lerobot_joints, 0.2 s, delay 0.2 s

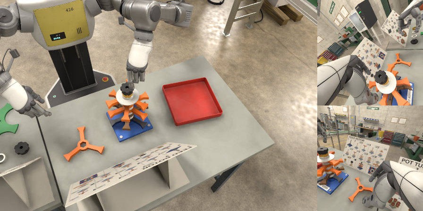R joints 61 69 -26 107 -95 78 -128, 582 -189 225, -4 42 -91, 100 9 0, 30, tips 13 18 134, 17 81 135, 7 47 80, -11 44 71. L joints 82 57 -39 110 85 -87 32, 640 135 286, 0 0 -100, -79 61 0, 39, tips 12 -13 134, 17 -89 136, 7 -47 80, -11 -44 71. Torso joints 553. Base. Camera 1185 -99 997, -47 30 -83, 46 89 6
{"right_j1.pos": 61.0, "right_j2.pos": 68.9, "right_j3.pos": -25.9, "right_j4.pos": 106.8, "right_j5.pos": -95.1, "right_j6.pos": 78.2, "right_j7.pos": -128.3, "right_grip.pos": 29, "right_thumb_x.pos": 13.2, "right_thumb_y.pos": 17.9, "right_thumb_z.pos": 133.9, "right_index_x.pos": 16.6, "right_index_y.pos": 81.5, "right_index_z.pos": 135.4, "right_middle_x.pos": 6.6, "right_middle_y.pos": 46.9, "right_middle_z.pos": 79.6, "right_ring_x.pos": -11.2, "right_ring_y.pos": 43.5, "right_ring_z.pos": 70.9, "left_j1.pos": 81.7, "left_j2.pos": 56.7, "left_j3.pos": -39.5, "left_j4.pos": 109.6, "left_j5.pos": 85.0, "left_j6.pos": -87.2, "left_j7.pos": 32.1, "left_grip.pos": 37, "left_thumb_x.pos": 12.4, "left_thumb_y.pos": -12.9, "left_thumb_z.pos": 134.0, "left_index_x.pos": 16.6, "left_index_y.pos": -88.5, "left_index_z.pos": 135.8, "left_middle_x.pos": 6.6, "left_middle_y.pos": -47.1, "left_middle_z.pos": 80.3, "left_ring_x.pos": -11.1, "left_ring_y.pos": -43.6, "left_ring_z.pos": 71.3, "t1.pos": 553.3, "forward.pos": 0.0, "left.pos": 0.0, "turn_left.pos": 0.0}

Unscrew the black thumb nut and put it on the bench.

{"right_j1.pos": 60.8, "right_j2.pos": 68.9, "right_j3.pos": -25.8, "right_j4.pos": 106.8, "right_j5.pos": -95.0, "right_j6.pos": 78.0, "right_j7.pos": -128.3, "right_grip.pos": 33, "right_thumb_x.pos": 13.2, "right_thumb_y.pos": 15.9, "right_thumb_z.pos": 133.9, "right_index_x.pos": 16.3, "right_index_y.pos": 85.0, "right_index_z.pos": 135.7, "right_middle_x.pos": 6.6, "right_middle_y.pos": 46.9, "right_middle_z.pos": 80.6, "right_ring_x.pos": -10.2, "right_ring_y.pos": 43.2, "right_ring_z.pos": 71.5, "left_j1.pos": 81.5, "left_j2.pos": 52.5, "left_j3.pos": -38.4, "left_j4.pos": 105.4, "left_j5.pos": 90.4, "left_j6.pos": -85.4, "left_j7.pos": 18.5, "left_grip.pos": 37, "left_thumb_x.pos": 12.5, "left_thumb_y.pos": -12.3, "left_thumb_z.pos": 134.0, "left_index_x.pos": 16.6, "left_index_y.pos": -88.2, "left_index_z.pos": 135.8, "left_middle_x.pos": 6.8, "left_middle_y.pos": -47.1, "left_middle_z.pos": 80.7, "left_ring_x.pos": -11.1, "left_ring_y.pos": -43.9, "left_ring_z.pos": 71.5, "t1.pos": 553.3, "forward.pos": 0.0, "left.pos": 0.0, "turn_left.pos": 0.0}
